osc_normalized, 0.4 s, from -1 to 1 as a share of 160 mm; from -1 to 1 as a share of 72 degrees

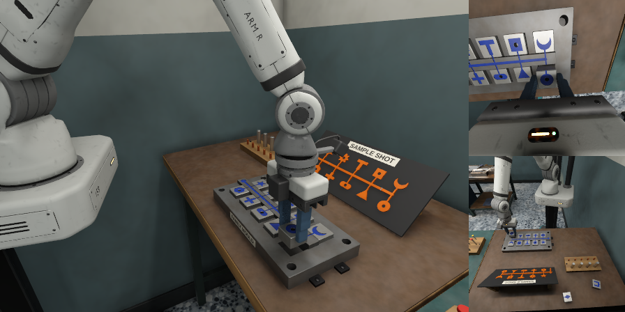R 534 -189 75, 0 0 -100, 24 -97 0, 39. Base. Camera 352 -566 400, 18 90 -40, 98 -22 -4

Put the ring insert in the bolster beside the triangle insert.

[0.009, 0.003, -0.080, 0.000, 0.000, 0.000, 1.00, 0.000, 0.000, 0.000]
